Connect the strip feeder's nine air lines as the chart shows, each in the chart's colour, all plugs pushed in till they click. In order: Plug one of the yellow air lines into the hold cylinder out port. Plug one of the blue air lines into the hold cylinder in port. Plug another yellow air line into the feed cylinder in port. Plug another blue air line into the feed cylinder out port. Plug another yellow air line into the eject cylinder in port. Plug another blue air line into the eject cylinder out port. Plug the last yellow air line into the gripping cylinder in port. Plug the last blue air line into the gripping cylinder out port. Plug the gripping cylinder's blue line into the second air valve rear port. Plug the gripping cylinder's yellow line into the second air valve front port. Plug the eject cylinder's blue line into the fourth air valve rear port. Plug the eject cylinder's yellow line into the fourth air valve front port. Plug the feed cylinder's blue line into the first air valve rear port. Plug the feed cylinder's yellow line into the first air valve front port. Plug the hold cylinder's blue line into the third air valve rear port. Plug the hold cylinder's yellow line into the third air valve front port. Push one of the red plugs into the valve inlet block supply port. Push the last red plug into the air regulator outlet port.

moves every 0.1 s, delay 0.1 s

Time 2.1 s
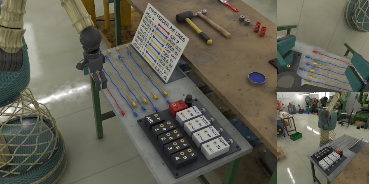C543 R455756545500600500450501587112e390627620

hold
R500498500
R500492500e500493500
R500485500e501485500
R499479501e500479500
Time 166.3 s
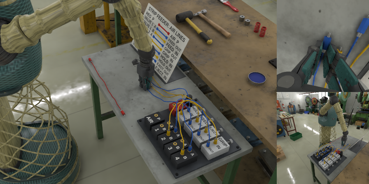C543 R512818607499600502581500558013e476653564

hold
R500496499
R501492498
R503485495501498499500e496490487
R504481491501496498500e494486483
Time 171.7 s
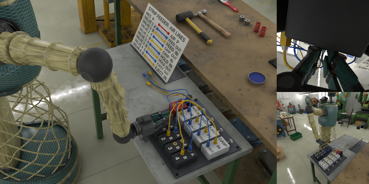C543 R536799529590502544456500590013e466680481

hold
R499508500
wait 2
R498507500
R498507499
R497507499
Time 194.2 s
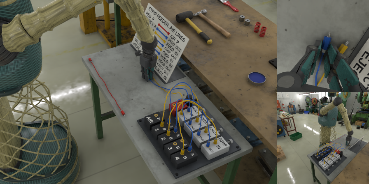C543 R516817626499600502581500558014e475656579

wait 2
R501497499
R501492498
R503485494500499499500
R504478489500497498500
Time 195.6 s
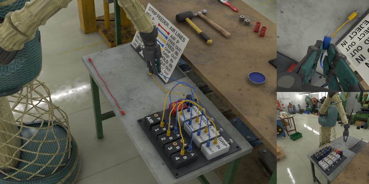C543 R525787602518598501562488578013e461630561

R513459462498487490500
R513459463498487490500e474474470
R512460463497487491500e475477466
R512461463497487491500e475479464
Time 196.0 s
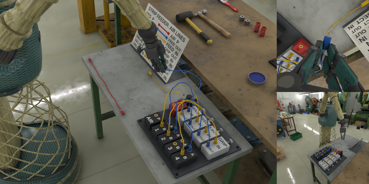C543 R531769586532595503543483589013e450617549

R513462462498487490500
R512464460498487490500
R510470458498487490500
R510477455498486489500
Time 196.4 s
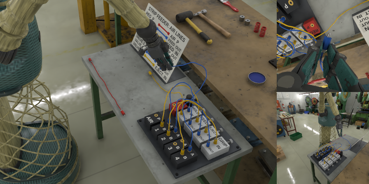C543 R536752569544589508521481596013e439609532

R510485451498486489500
R509491448499486489500
R508494446499486488500e490499481
R507495446499486488500e493499490
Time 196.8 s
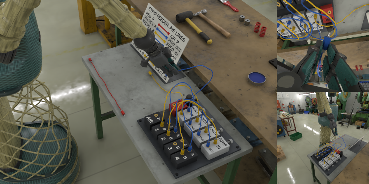C543 R540745548556582516498482598013e431607516

R505499449499487489500e499502492
R501506452499488489500e503508486
R497517455500490488500e508514478
R492526457501491488500
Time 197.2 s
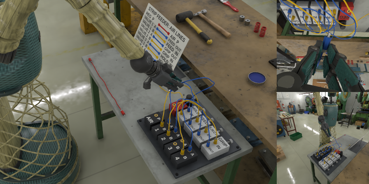C543 R541745525564571528475486596013e430609509

R488532460502492488500
R486537463502493489500
R486540466502494488500
R488542469502494487500
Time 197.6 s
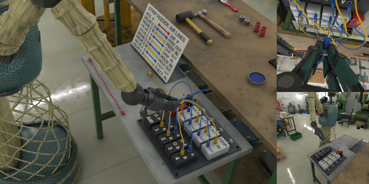C543 R537758508572558537461490591013e434620493

R494544475503496486500
R499545483503498486500e513559455
R506544494502501486500e515559463
R512538501502502487500
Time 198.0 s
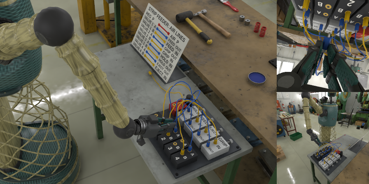C543 R534778496580542544454495589013e440642473

R518529507502502491500
R522520511502501494500
R522512513501501496500
R519507513501500498500
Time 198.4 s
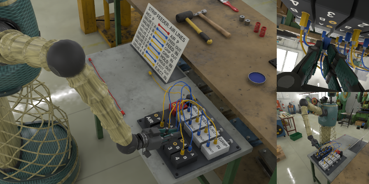C543 R541791497586528543456500590013e447663466

R515504511
R510501508
R504500504
hold
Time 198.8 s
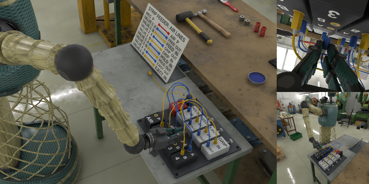C543 R547794501587526543456500590013e452667469

hold
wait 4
R499499501
hold
R500499501
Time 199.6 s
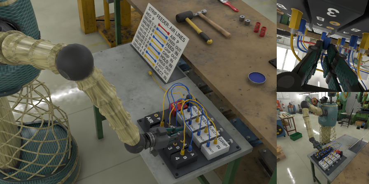C543 R547794502586526543456500590013e452667469

hold
hold
R503501502504500492500
R505503504507500486500
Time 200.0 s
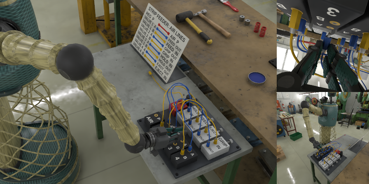C543 R548794502587525543456500590013e452667469

R503507501508500485500
R500507500506500488500
R498506500503500493500
R498505501501500497500
